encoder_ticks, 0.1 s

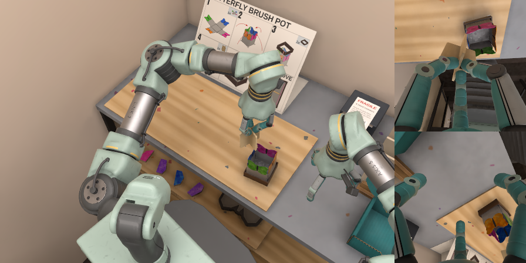R joints 107 25 -95 94 -111 111 91, 505 -100 138, 0 0 -100, -51 86 0, 110, tips 0 -63 147, 54 31 147, -54 32 147. L joints 108 28 -83 98 -121 136 -35, 464 131 204, -4 6 -100, 54 -84 -8, 7, tips 0 10 147, 11 -4 147, -11 -5 147. Torso joints 301. Base. Camera -27 -249 1068, 36 45 -82, 73 -69 -6
3266,2338,965,3120,785,3312,3086,110,0,-63,147,54,31,147,-54,32,147,3278,2370,1098,3158,666,3590,1645,7,0,10,147,11,-4,147,-11,-5,147,301,0,0,2048

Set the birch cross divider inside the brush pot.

3266,2338,966,3120,785,3312,3086,110,0,-63,146,54,31,147,-54,32,147,3263,2289,1104,3110,664,3573,1679,0,0,10,147,-1,-3,141,2,-3,141,301,0,0,2048
